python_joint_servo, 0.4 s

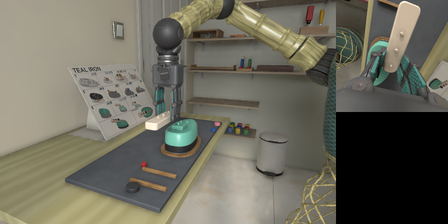R joints 126 24 52 97 -58 -68 -2, 758 -51 138, 1 0 -100, 85 -53 1, 37. Torso joints 512. Camera 830 582 306, -11 -96 -25, -99 12 0
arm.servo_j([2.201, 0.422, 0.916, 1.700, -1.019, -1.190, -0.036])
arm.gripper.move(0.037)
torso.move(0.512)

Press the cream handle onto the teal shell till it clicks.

arm.servo_j([2.231, 0.461, 0.910, 1.805, -1.034, -1.171, 0.011])
arm.gripper.move(0.026)
